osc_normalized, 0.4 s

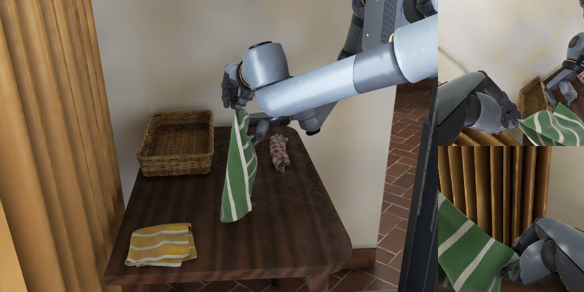R 459 -35 160, 44 55 -71, 90 -26 36, 0, tips 16 40 124, 24 50 125, 6 52 126, -13 48 121. L 476 122 339, 20 -42 -89, -13 88 -45, 0, tips 14 -45 124, 24 -51 125, 6 -50 126, -13 -47 121. Base. Camera 538 1063 648, -1 -92 -40, -100 3 -4

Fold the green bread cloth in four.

[-0.002, -0.167, 0.179, -0.225, -0.166, 0.214, 1.00, -0.004, 0.000, 0.006, 0.000, 0.000, 0.000, 0.000, 0.000, 0.000, 0.000, 0.000, 0.000, -0.036, 0.055, -0.052, 0.016, -0.003, -0.038, 1.00, 0.000, 0.000, 0.000, 0.000, 0.000, 0.000, 0.000, 0.000, 0.000, 0.000, 0.000, 0.000, 0.000, 0.000, 0.000]
